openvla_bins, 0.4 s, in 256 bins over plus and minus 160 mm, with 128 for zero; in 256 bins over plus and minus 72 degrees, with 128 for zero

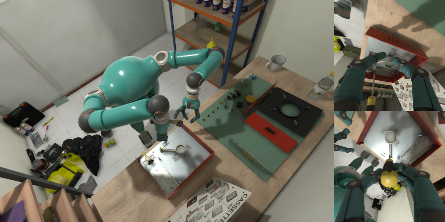R -13 98 775, 6 49 87, -10 87 -49, 22, tips 0 -21 144, 12 17 146, -12 20 146. L 118 47 920, -2 79 62, 88 31 -36, 42, tips 0 15 146, 12 -15 147, -12 -74 146. Base. Camera 972, -13 -54 -83

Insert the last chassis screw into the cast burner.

182 116 133 117 96 71 15 128 128 128 128 128 128 128 128 128 128 128 128 128 128 128 86 128 128 128 128 128 128 128 128 128 128 128 128
